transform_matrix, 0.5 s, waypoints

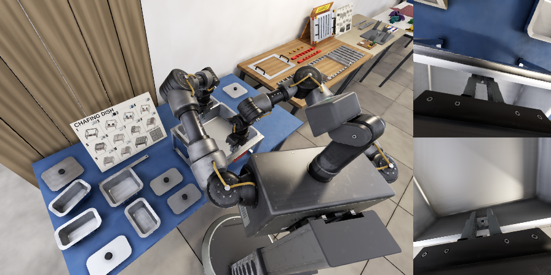R 385 93 190, 0 0 -100, 51 -86 0, 22. L 612 226 192, 1 -1 -100, 51 -86 1, 22. Base. Camera -144 384 987, 60 -16 -78, -17 -98 7
right matrix: 0.863 0.505 0.004 0.385 0.505 -0.863 -0.003 0.093 0.002 0.005 -1.000 0.190; gripper: 0.022
left matrix: 0.862 0.506 0.012 0.612 0.507 -0.862 -0.007 0.226 0.007 0.012 -1.000 0.192; gripper: 0.022
base: 0.000 0.000 0.000

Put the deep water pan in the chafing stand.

right matrix: 0.862 0.507 0.002 0.383 0.507 -0.862 -0.004 0.093 0.000 0.004 -1.000 0.177; gripper: 0.009
left matrix: 0.861 0.509 0.011 0.611 0.509 -0.861 -0.009 0.225 0.005 0.013 -1.000 0.179; gripper: 0.009
